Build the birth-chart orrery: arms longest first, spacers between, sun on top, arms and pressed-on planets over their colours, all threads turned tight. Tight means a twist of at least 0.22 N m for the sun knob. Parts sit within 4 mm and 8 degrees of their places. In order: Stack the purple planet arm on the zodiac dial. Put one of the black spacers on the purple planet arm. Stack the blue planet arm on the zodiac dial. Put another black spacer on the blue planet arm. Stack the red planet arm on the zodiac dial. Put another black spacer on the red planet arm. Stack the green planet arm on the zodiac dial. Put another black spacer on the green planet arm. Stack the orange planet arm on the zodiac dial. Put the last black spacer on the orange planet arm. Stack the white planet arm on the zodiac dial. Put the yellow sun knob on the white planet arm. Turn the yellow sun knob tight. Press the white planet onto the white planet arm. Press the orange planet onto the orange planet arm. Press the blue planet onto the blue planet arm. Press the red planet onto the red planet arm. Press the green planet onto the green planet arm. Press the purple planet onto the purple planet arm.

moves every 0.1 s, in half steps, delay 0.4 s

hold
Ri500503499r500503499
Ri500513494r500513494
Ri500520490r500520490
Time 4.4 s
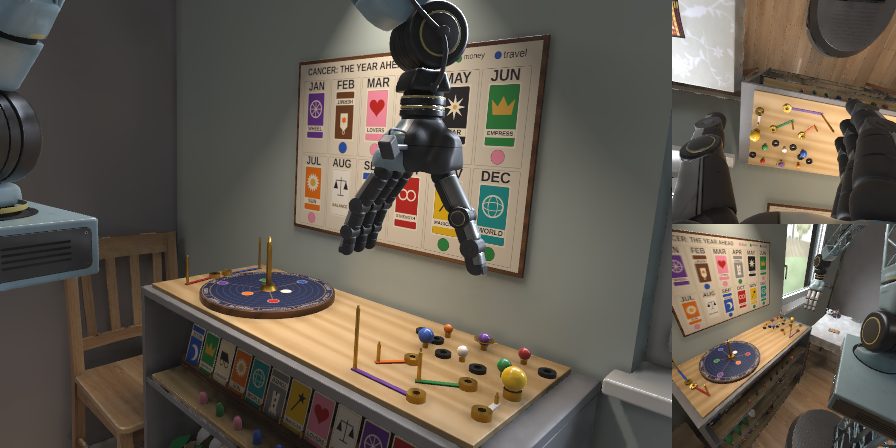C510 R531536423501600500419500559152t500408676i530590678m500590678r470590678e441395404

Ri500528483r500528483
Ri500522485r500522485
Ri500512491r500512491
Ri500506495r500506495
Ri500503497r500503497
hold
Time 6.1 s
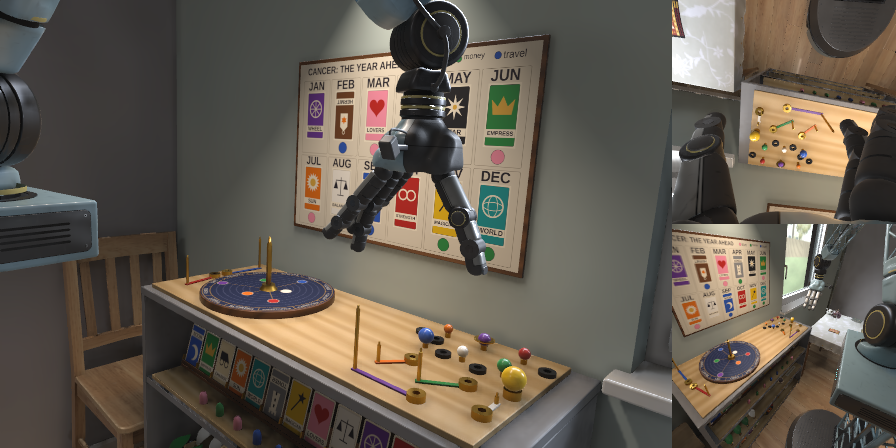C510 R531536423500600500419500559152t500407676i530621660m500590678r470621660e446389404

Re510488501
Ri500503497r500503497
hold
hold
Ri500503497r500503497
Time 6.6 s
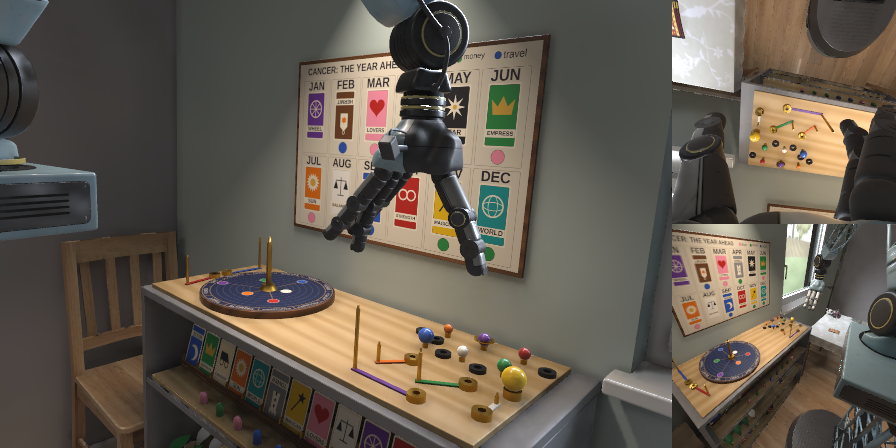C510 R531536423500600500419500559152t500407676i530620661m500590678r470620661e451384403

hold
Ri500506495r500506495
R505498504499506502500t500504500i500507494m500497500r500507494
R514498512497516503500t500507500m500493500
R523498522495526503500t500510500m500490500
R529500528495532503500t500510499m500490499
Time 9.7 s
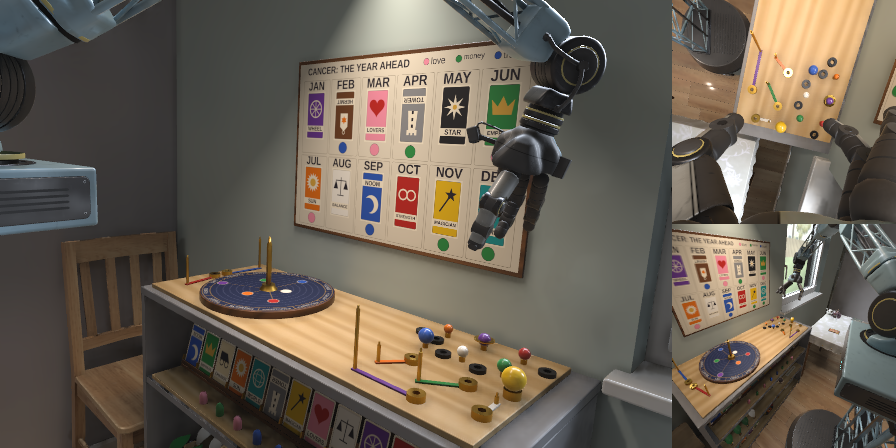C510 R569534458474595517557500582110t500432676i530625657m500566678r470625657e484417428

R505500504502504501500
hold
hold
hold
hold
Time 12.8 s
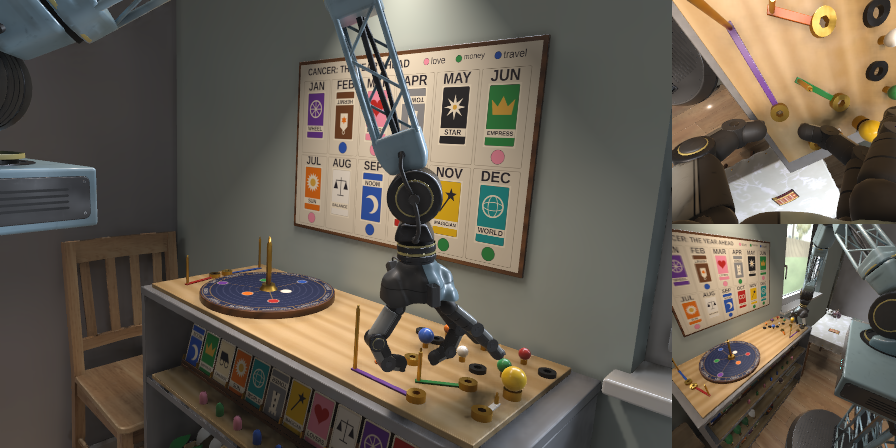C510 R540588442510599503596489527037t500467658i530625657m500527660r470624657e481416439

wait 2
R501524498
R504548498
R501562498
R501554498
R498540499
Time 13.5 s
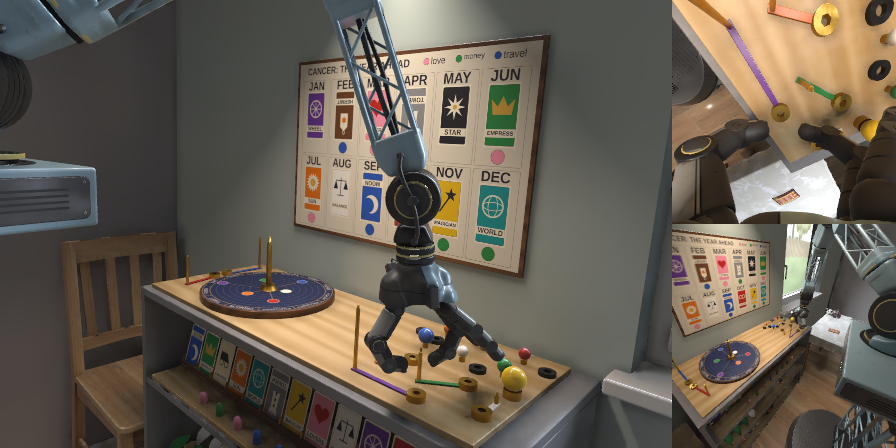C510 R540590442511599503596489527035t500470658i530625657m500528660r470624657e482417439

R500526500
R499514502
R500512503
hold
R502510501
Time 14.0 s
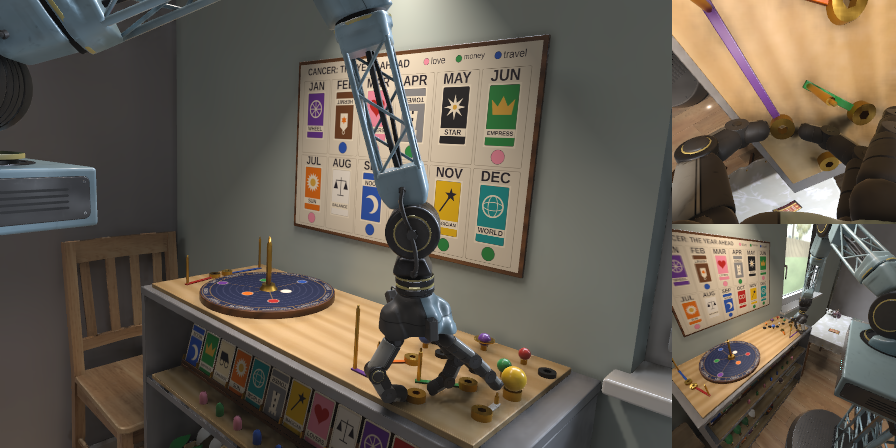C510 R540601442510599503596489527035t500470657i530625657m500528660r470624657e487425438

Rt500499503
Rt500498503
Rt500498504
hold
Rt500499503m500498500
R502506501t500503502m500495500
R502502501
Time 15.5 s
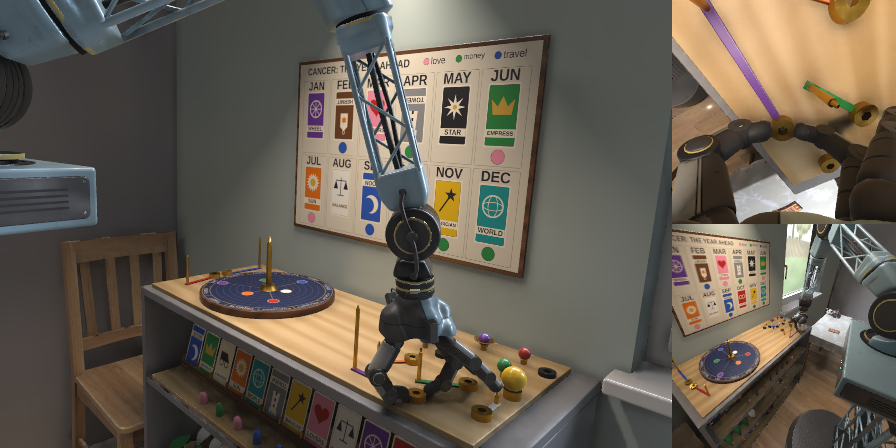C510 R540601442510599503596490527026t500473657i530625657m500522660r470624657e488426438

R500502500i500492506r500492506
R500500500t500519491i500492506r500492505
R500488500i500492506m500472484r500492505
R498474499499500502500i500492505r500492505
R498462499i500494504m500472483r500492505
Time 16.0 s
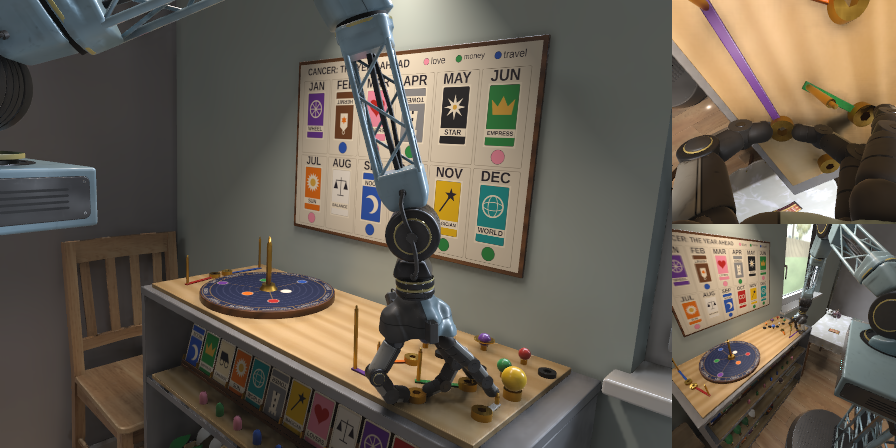C510 R540601442510599503596489527022t500474657i530617664m500520659r470614665e488426437

R499460502i500497502r500492504
R500468503i500495503r500494503
R500478500t500518489i500496502r500495502
R498488499
R500492497i500497501r500497501
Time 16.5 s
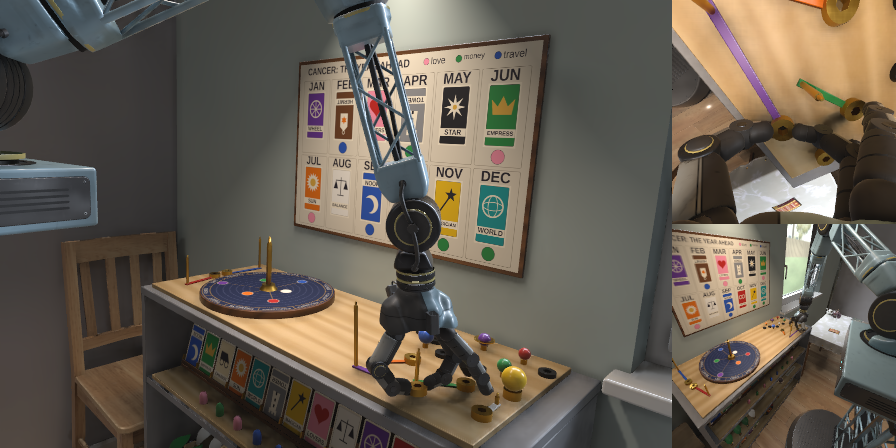C510 R540597441510599503596489527021t500475657i530607670m500520659r470603672e486423438

Ri500496502
R500498500i500495502m500473484
Rt500519488i500495502
hold
R497496503i500497501
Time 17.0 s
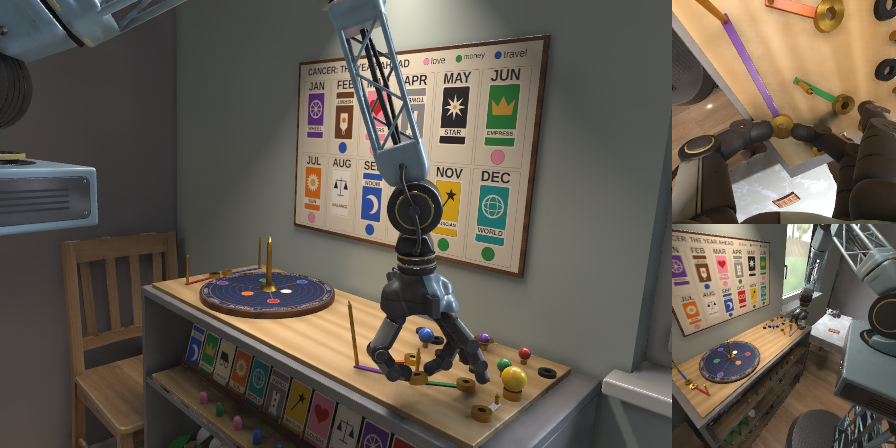C510 R540592442510599503596489527021t500475658i530602673m500519659r470595676e483419439

R487482521502496501500
R473468543502494501500
R457464568500492503500
R446468588502490504500
R441472599503488505500
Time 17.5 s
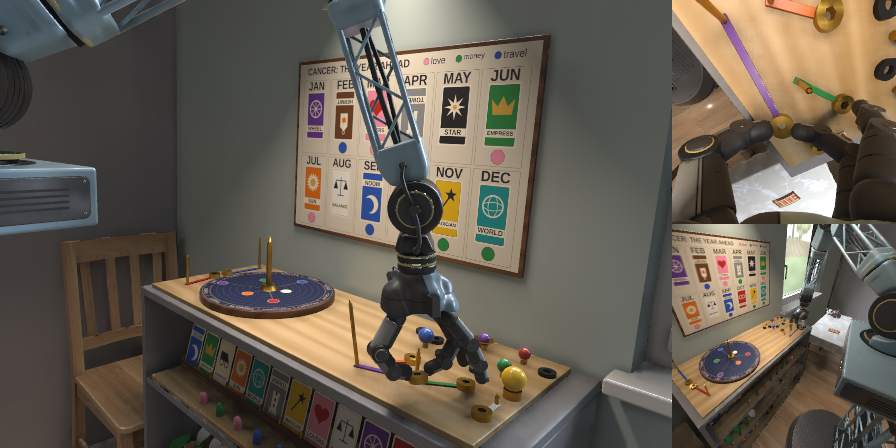C510 R540591442510599503596489527021t500475658i530596676m500519660r470595676e482417439

R439472598503490505500
R439474598502490504500e457474563
R439474598502488504500e455476562
R441474600502488504500
R441474597503488505500
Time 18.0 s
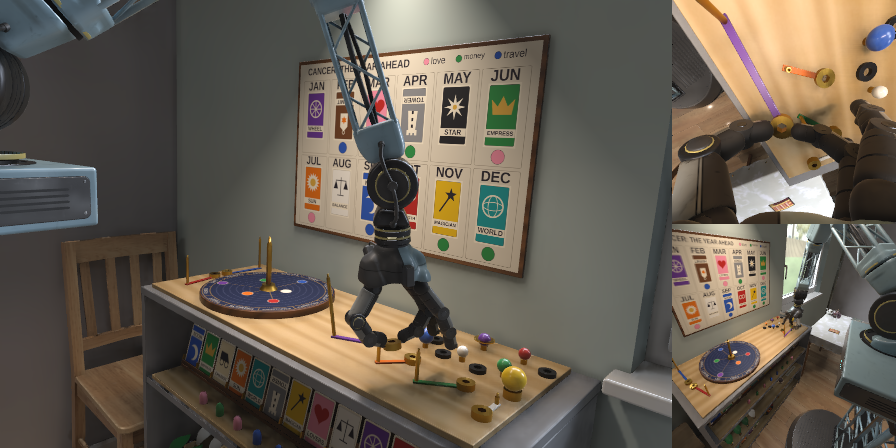C510 R529584459508600505594491534021t500475658i530595676m500519660r470595676e475411448

R439472598503488505500
R439474598503488505500
R441474599502488504500
R441472600502490504500
R439472598500490506500
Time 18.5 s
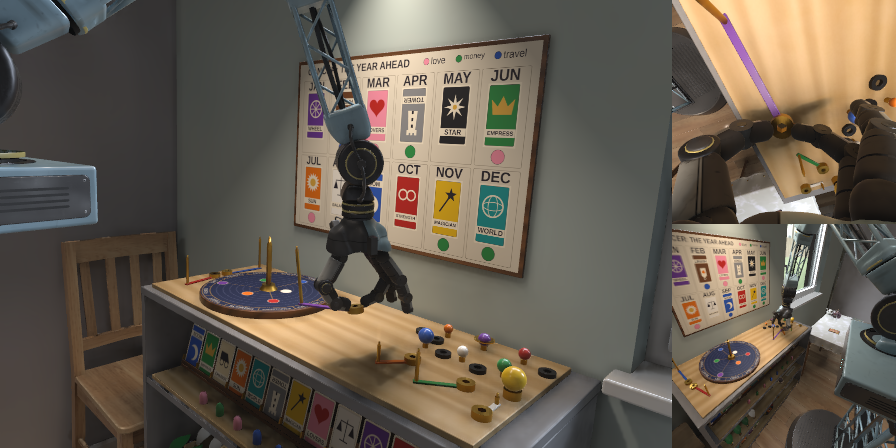C510 R512577487503600508590494544021t500475658i530595676m500519660r470595676e460403465

R439474598502488507500
R442474598503488505500t500519487m500474484
R442472598503488505500
R439472598502488504500
R438474600502488504500
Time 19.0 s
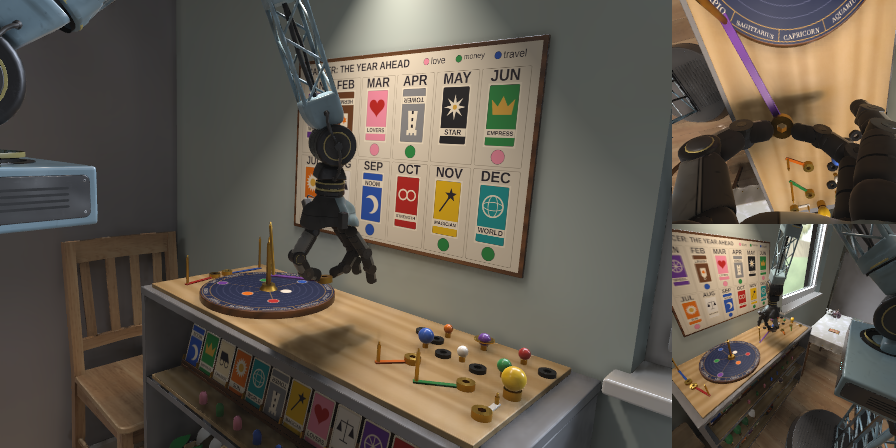C510 R496570512499600508585497552021t500475658i530595676m500519660r470595676e448400477

R441474599502488504500
R442474598502488504500
R441474597500490506500
R439474598500490506500
R445476592502490504500e464510533
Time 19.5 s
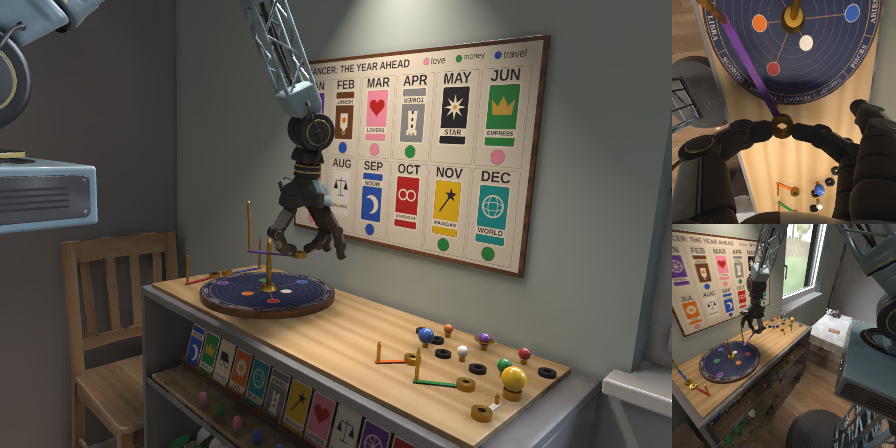C510 R481563537494599510579499561021t500475658i530595676m500519660r470595676e436399486

R453478579502490504500e471508528
R466484555502492504500e482508518
R480490536
R490496518502498501500
R494496510
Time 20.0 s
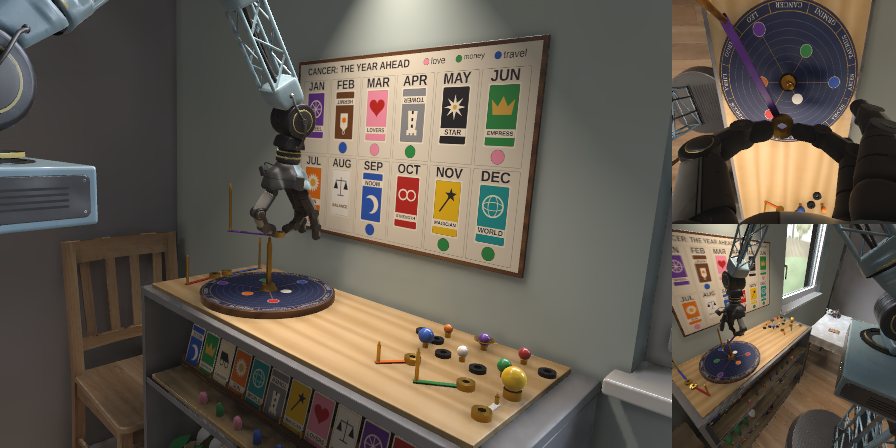C510 R466557561490599509573501568021t500475658i530595676m500519660r470595676e427401495

hold
R499498502502500501500
Rm500474485
hold
hold
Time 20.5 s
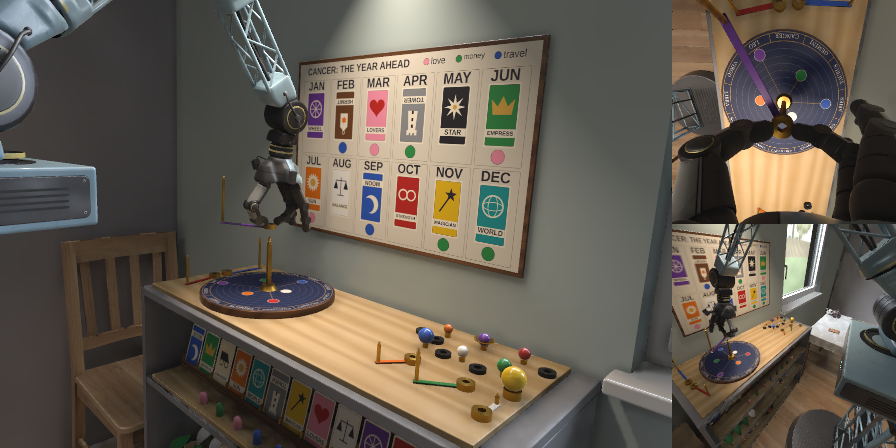C510 R461555569488599509571502571021t500475658i530595676m500519660r470595676e425402497

R501516498506500500500
R501532498508500499500
R503540497507500501500
R500536500
R498532499
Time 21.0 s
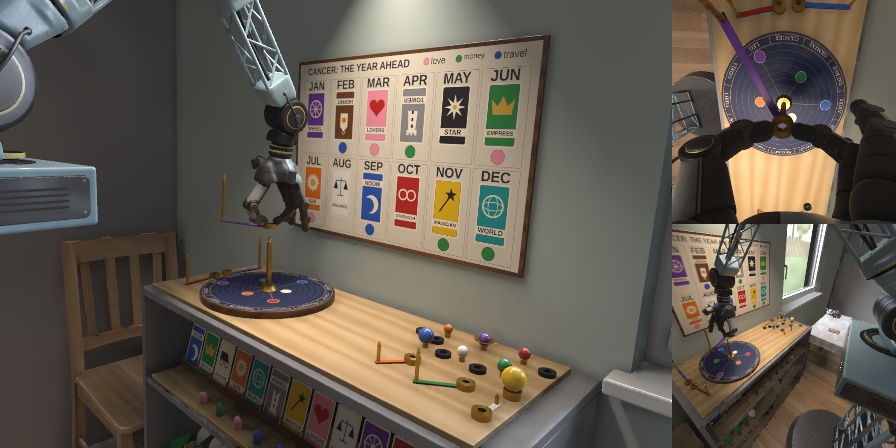C510 R461555569488599510571502571021t500475658i530595676m500519660r470595676e426402496

R498528499
R500520500
R500512503
hold
hold
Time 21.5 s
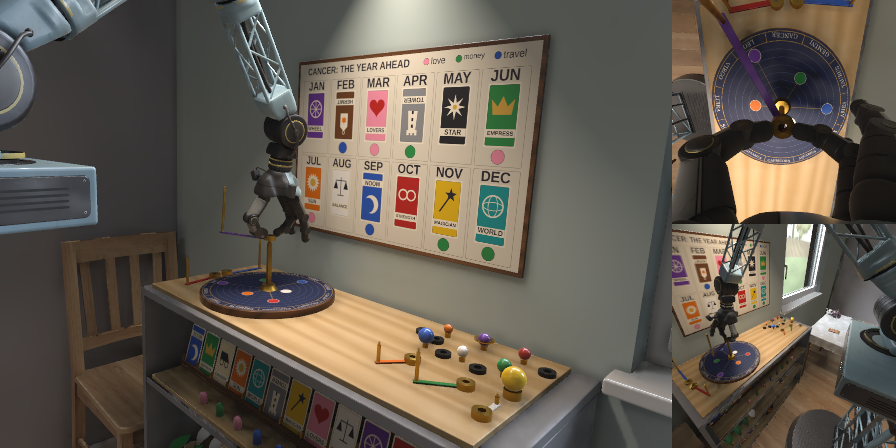C510 R461564568488598514571499571021t500475657i530595676m500520661r470595676e431406498

R500500503501500498500
hold
hold
R500524503509500505500t500517489i500499501m500475485
R500550503518502510500t500514491m500480489
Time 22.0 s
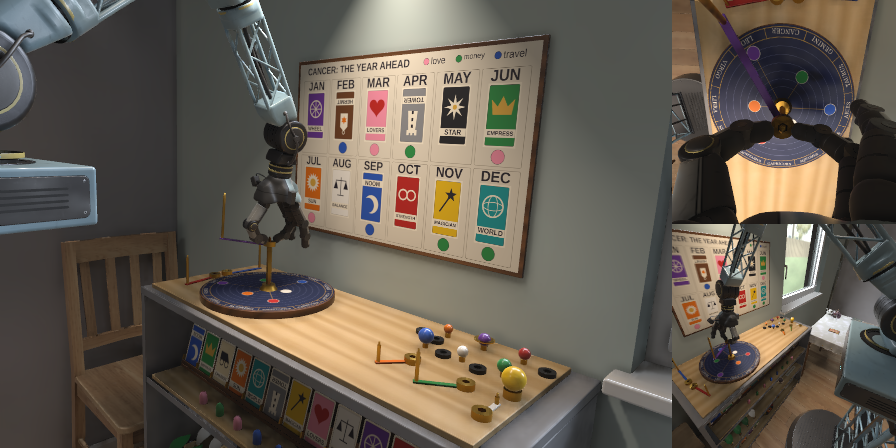C510 R462566568488598514571499571021t500475657i530595676m500519661r470595676e431407499

R500570503524502512500t500512492m500483491e599544471
R500572503526502512500t500510494m500486494e605552464
R499572502526504512500t500510494m500489494e609562459
R500570503524504512500t500509495m500490495e610572455
R502558501516502509500e583562468
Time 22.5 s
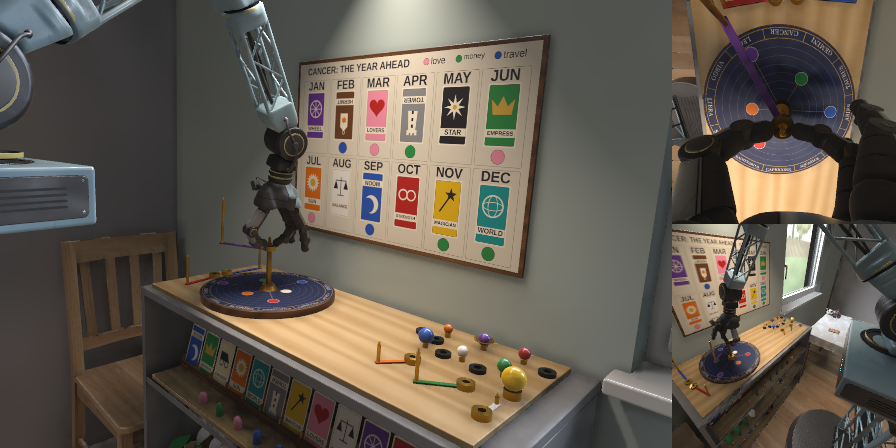C510 R462571568486597519571497570021t500475657i530595676m500519661r470595676e438410497

R500540503t500508496m500491496
R500524503
R500516503
Rm500492496
Rt500507497
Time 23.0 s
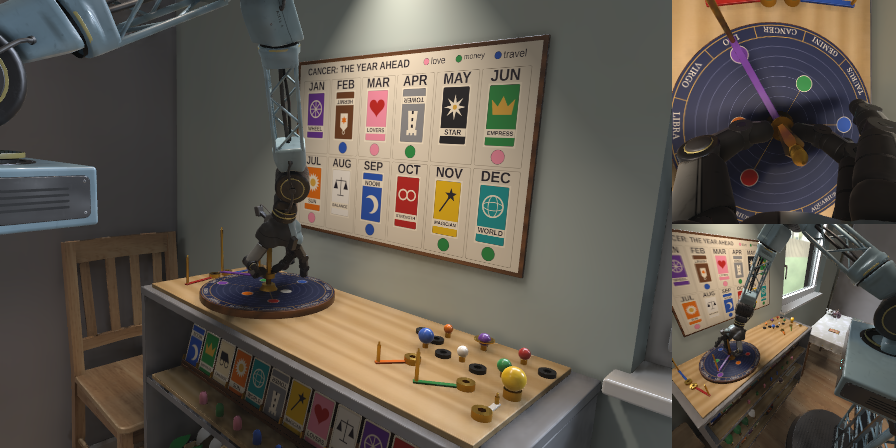C510 R461589568477589538573490567021t500475657i530594677m500519661r470595676e464426488

hold
hold
Rt500504498m500495498
Rt500501500m500499500
Rt500499500m500501500
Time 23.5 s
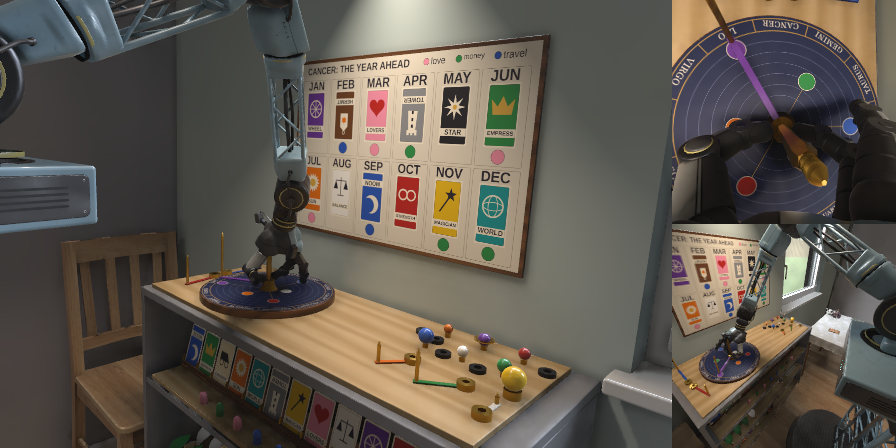C510 R461592568477589539573490567021t500475656i530594677m500519661r470595676e465428488

hold
R500502503t500499500m500502500
R502498501t500499500m500502500
R504474498t500495500m500505500
R511450491498502499500t500493501i500514493m500508500r500513493
R532446469494504495500t500495502i500519489r500520489
R556462448491506492500t500499501i500519489m500504500
R576482436488506490500t500502501i500516489r500514490
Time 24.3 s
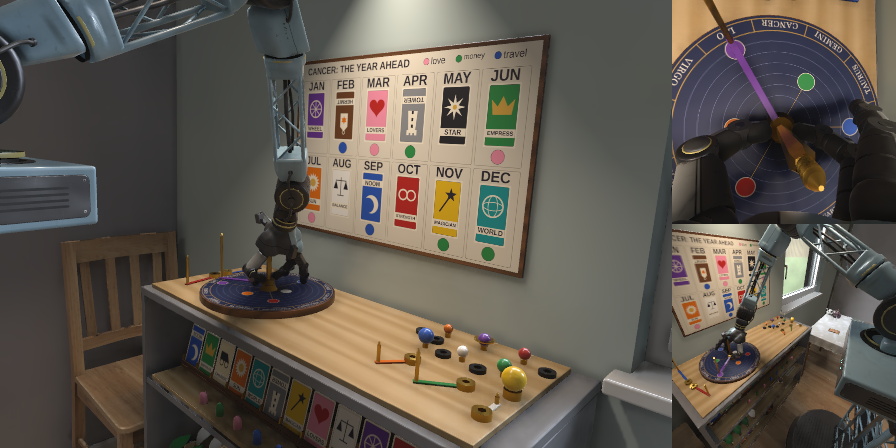C510 R462591569477589539573490567025t500473656i530594677m500521660r470595676e464427488

R584496427485506490500t500502500i500513490r500512491
R584502427485508490500
R581506427485508490500r500506495
R585506425485508490500i500502498e483498514
R585504426484508488500e482500518
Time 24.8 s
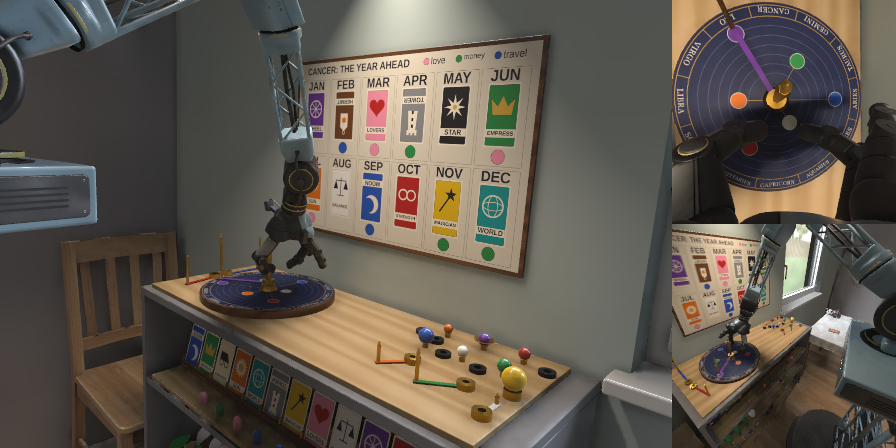C510 R472582560483592535575489565037t500468658i530616665m500528660r470614665e459417485

R583504429484508488500i500501499e487504518
R583504428484508488500e493508518
R584504427484508491500e494514519
R584504427484508491500
R583504429482508490500
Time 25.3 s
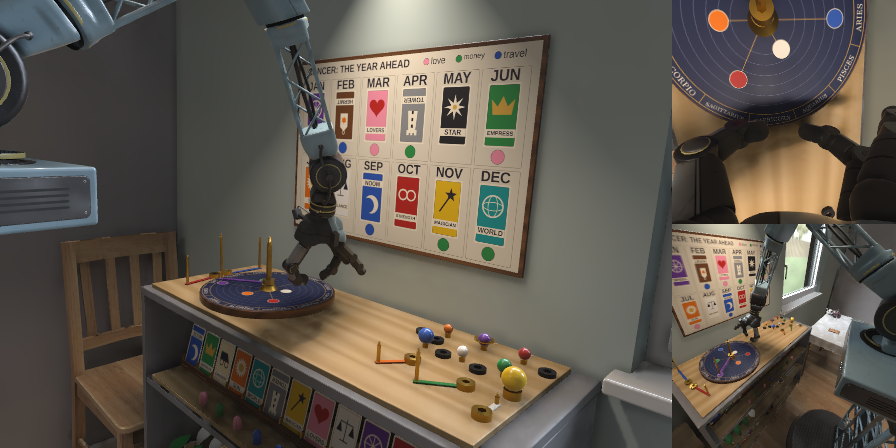C510 R494583541493597524579491561036t500469658i530624658m500528660r470624657e456415486

R584506427482508490500
R585506428484508491500
R584506427484508491500
R583504429484508491500
R583504429482508490500
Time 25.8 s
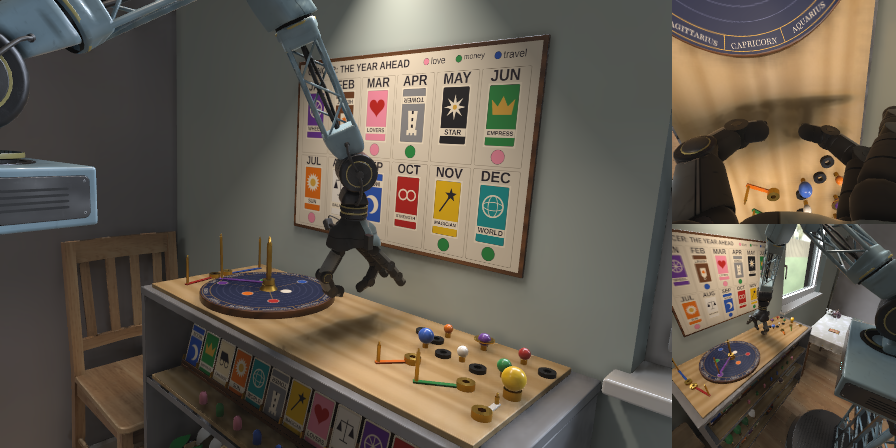C510 R517584520503600509583493556036t500469658i530624657m500528660r470624657e456420490

R583506428482508490500
R584506430484508491500e514548520
R583504429484508491500
R583506429482508493500
R584506427482508493500
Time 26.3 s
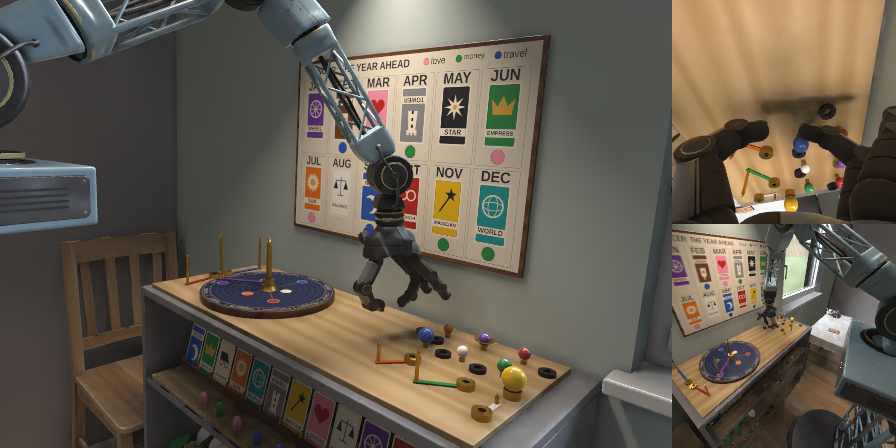C510 R537585503509600496586494551036t500469658i530624657m500528660r470624657e460427492

R585506428482508493500
R576504436485508493500
R561504447487506494500
R543502463491504495500
R527502475493502496500
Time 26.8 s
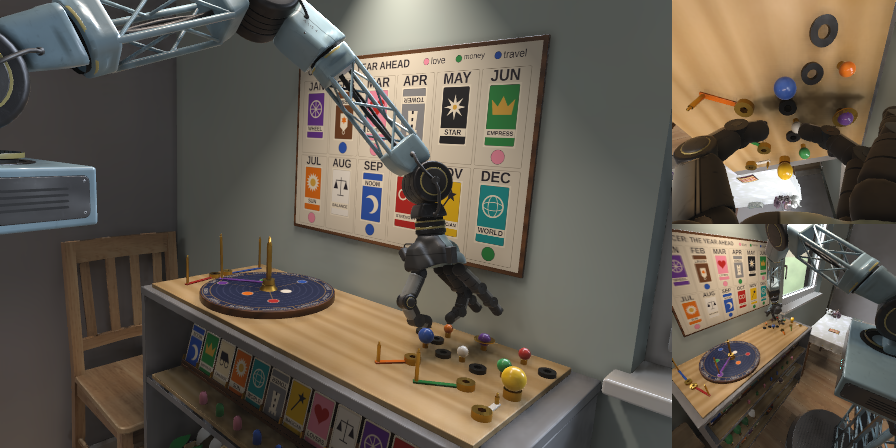C510 R559587485514597481589496545036t500469658i530624657m500528660r470624657e466440495

R515500486
R508500494
R504500495
hold
hold
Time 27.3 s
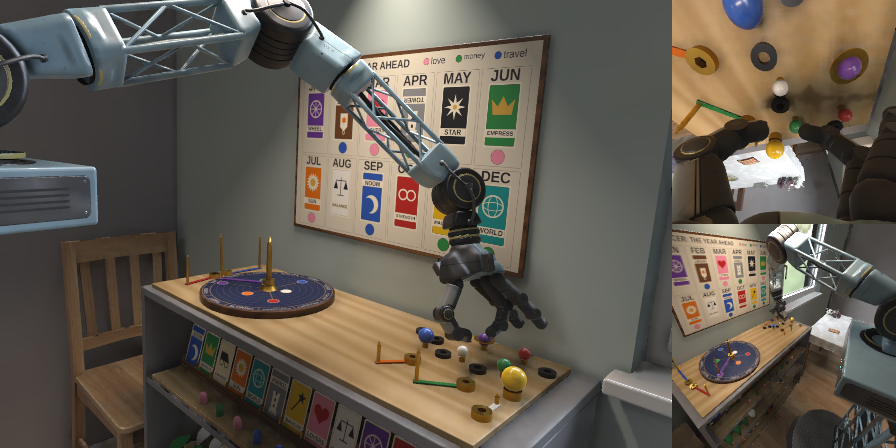C510 R573588472516594471591497541036t500469658i530624657m500528660r470624657e472451494

hold
hold
R494522498500508500500
R488544495500514500500
R488558495500512500500
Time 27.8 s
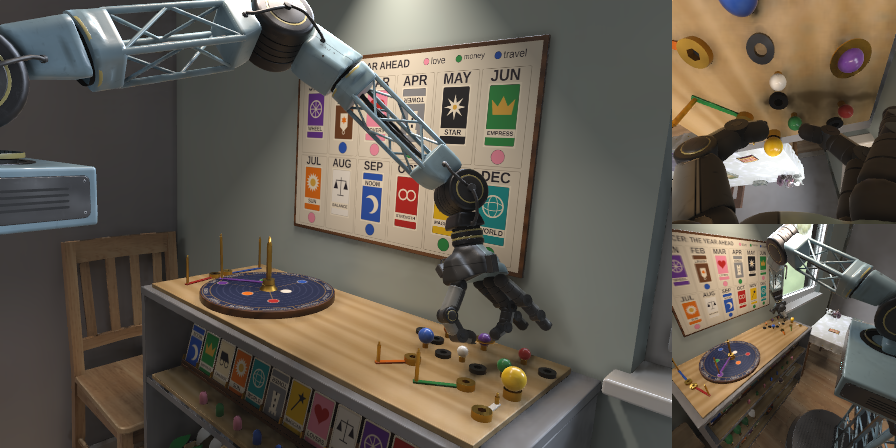C510 R574588471517594470591497541036t500469658i530624657m500528660r470624657e472451494

R496552499
R498540499e505534507
R500528500e502526507
R500516500e500512503
R500508500e502508501
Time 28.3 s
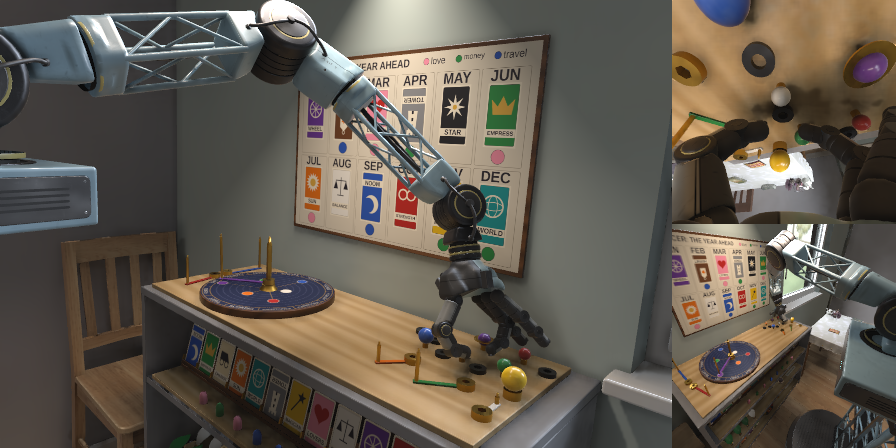C510 R572598471515594469594497535036t500469658i530624657m500528660r470624657e473459495

R500504500e500502500
Re500502500
Rt500500501
hold
hold
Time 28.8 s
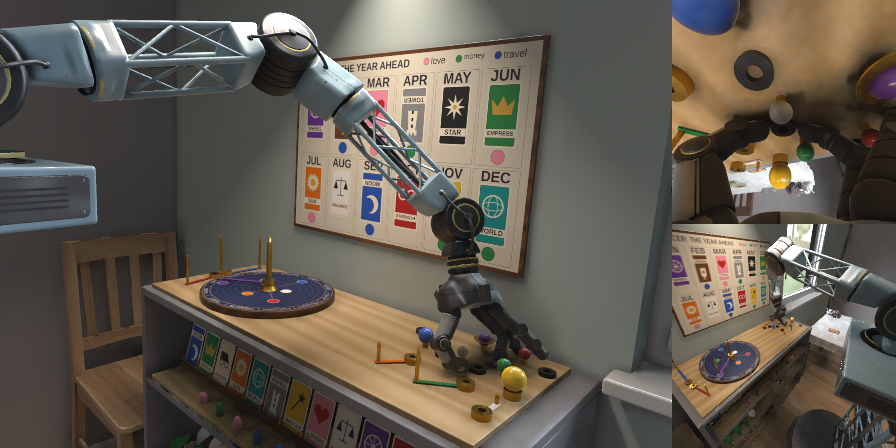C510 R572602471515594469594496535035t500470657i530625657m500528660r470624657e474462496

R500502500t500503501m500496500
R501500498t500504501m500494500
Rt500504500
Rt500504500m500494499
Rm500494500
Rt500498500m500499499
Rt500500499i500497503m500497498r500498502
Rt500501498i500493506m500496497r500493506
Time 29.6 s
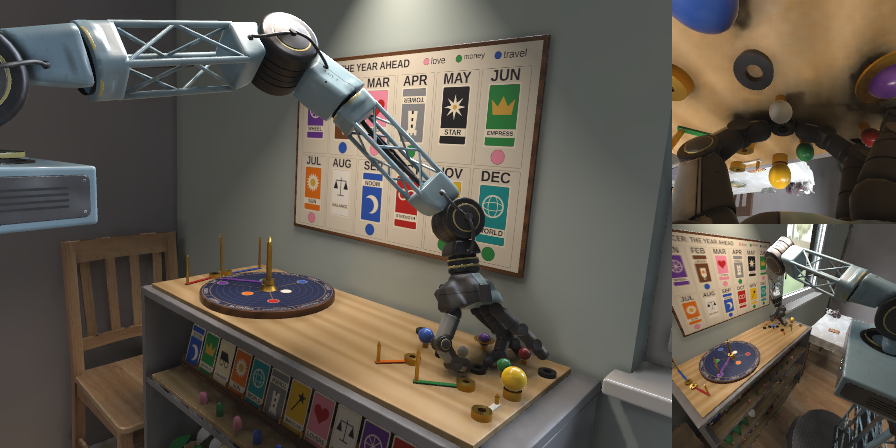C510 R573601471515594470594496535027t500473658i530625657m500523660r470624657e474462496

Rt500503499m500495498r500493506
R498498499500502500500i500492506r500492506
R498488499i500492506r500492506
R498472499t500503500i500492506m500495499r500492506
R498450499t500504499i500492506m500495499r500492505
R500434500t500503499i500492505m500497499r500492505
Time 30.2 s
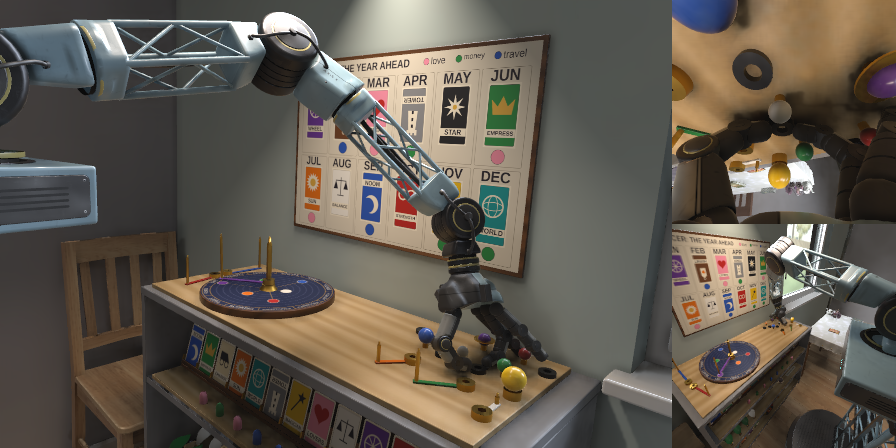C510 R573601471515594470594496535023t500473657i530622659m500520659r470618662e474462496

R500442500t500502499i500492505m500498499r500495503
R499460502i500495503r500499500
R500480500i500499501r500502499
R502486501i500502499r500504498
hold
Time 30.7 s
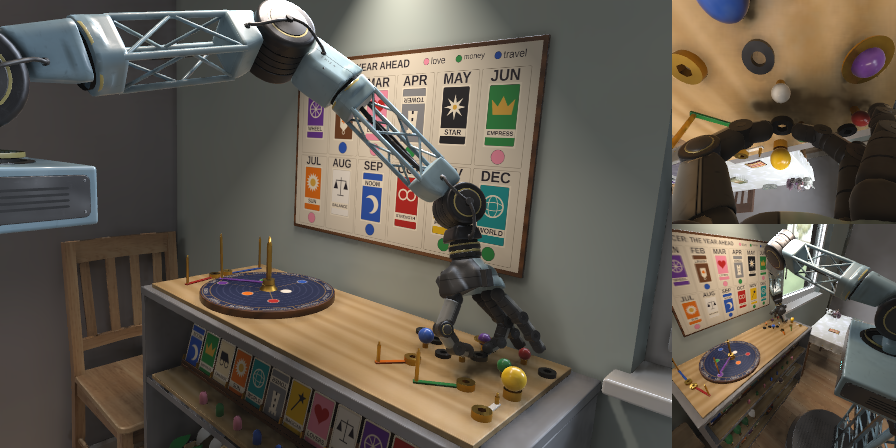C510 R573592470515594470594496534022t500474658i530612667m500519660r470607670e472455496

hold
hold
hold
R477494520500498500500i500501499r500501499
R454486542500496500500
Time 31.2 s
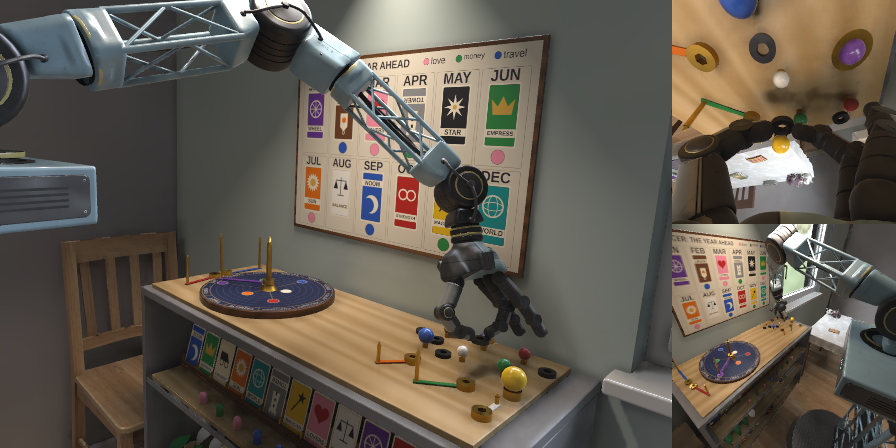C510 R572586470515594470594496534022t500474658i530609669m500520660r470609669e471451495

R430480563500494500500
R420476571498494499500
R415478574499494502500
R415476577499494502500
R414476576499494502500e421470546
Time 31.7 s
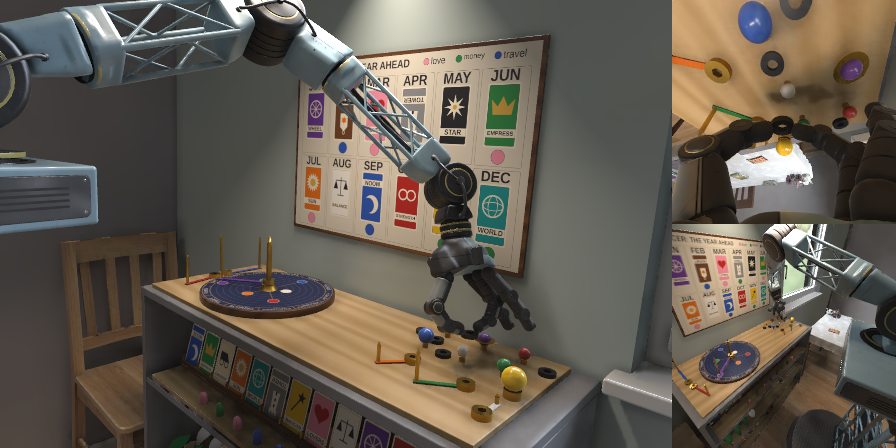C510 R565584478516594470593496537022t500474658i530610668m500520660r470610668e464446500

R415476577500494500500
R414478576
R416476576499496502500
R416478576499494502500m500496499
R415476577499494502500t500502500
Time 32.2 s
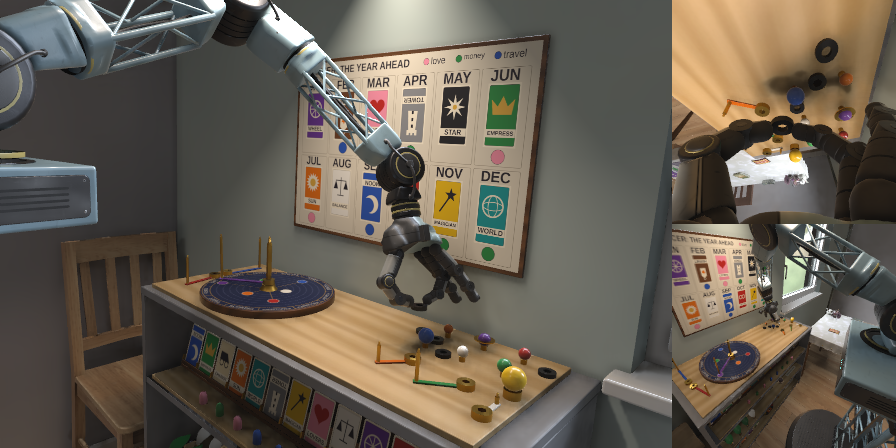C510 R543578497518594471591496542022t500474658i530610668m500520660r470610668e444436511

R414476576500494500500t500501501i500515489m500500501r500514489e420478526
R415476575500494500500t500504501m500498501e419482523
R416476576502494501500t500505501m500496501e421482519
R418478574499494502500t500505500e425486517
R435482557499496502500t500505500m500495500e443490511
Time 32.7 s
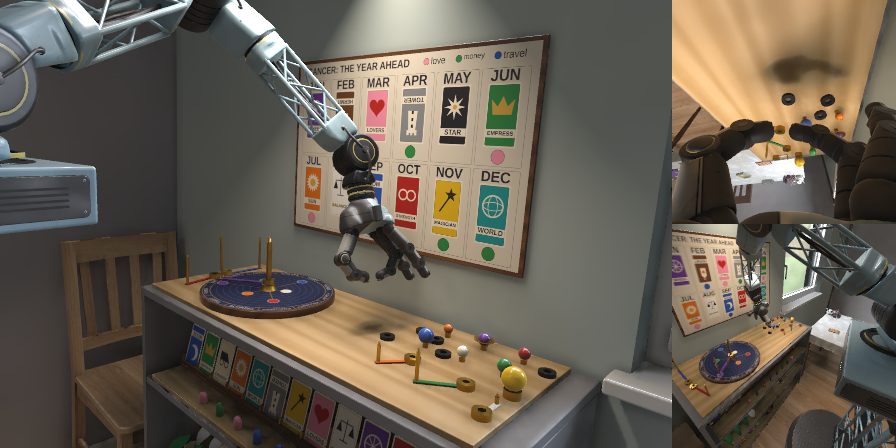C510 R521572516519594471589496546016t500476657i530613666m500516659r470613666e424429519

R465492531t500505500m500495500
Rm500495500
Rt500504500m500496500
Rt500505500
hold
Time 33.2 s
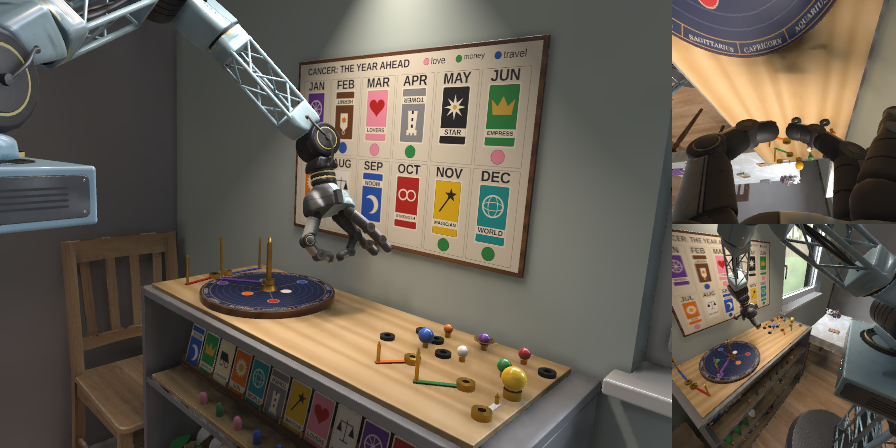C510 R503567532521594472587496550005t500483658i530625657m500511660r470624657e408426522

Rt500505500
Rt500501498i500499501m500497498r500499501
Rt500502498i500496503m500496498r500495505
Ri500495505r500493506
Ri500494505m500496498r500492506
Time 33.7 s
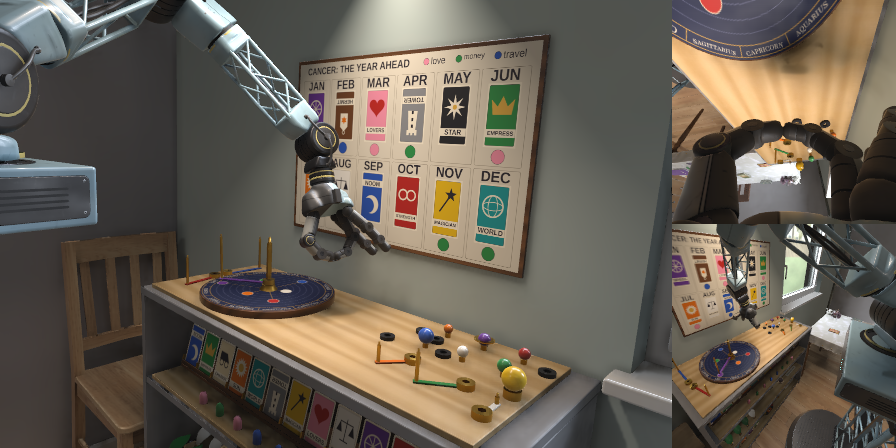C510 R504568531520594472587496550000t500488659i530625657m500508661r470624657e408426522

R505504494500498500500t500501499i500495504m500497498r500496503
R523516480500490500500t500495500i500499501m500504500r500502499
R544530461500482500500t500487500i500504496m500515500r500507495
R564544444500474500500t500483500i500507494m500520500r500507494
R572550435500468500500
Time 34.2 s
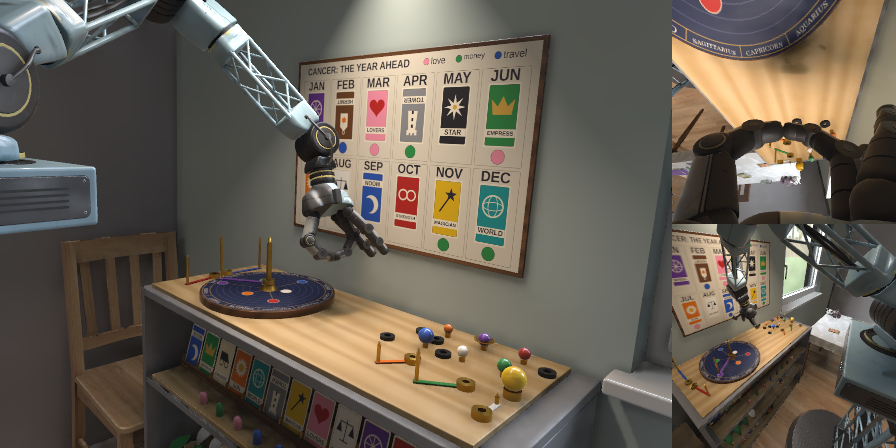C510 R504568531520594472587496550000t500488658i530619662m500507660r470616664e408426522

R573552431500466500500r500503497
R571550432501468498500r500504496
R565546440503472500500
R553538451502476501500
R537526466500484500500r500503497
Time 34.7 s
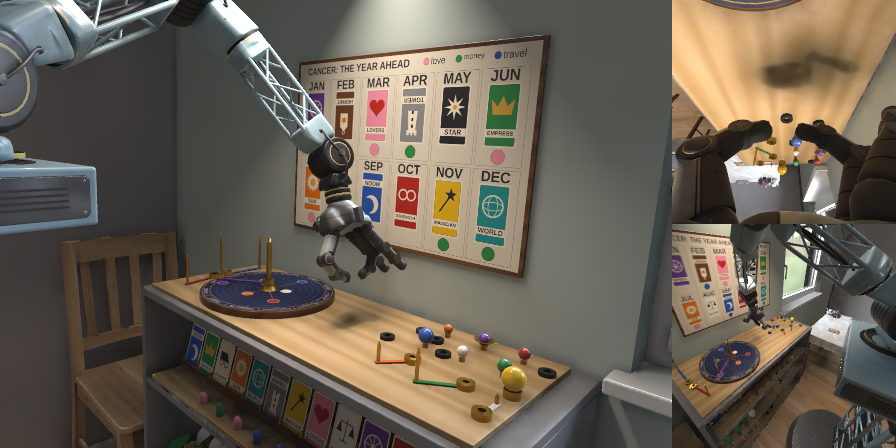C510 R519579518526594477573497568032t500471658i530624657m500527660r470621660e425428517

R523516480501490498500
R511508491
R507502492501498498500
Rr500503497
hold
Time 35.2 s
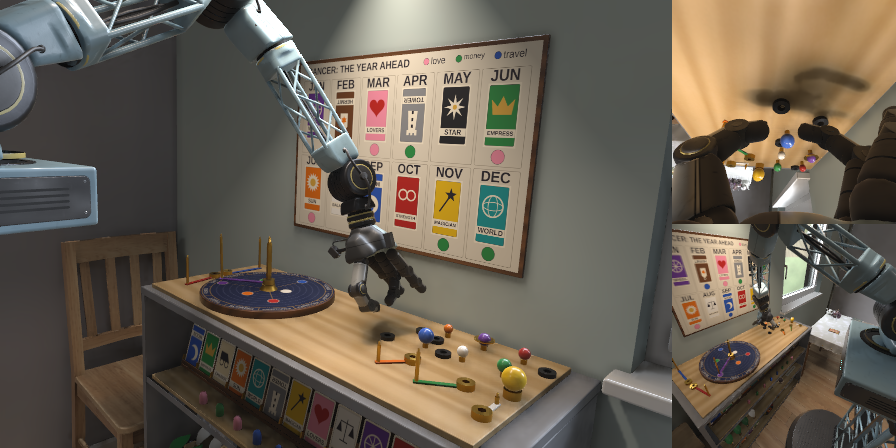C510 R531587508529594482560497580035t500470658i530624657m500528660r470621660e440430510

hold
R500500500r500503497
hold
Rr500503497
Rr500503497
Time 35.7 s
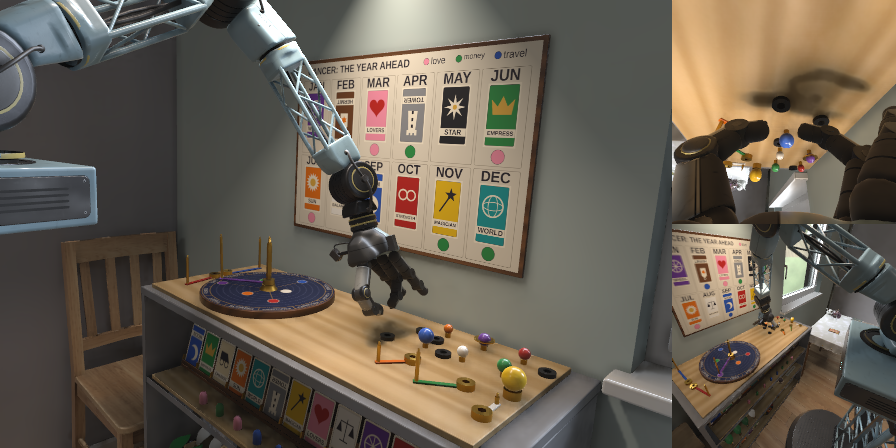C510 R532588506530594483558496581035t500470658i530624657m500528660r470619662e443430509

Rr500503497
R501508498r500503497
R505528494499500502500
R509548489r500505496
R507556492
R502552494
R498538499r500505496
R500524500r500505496
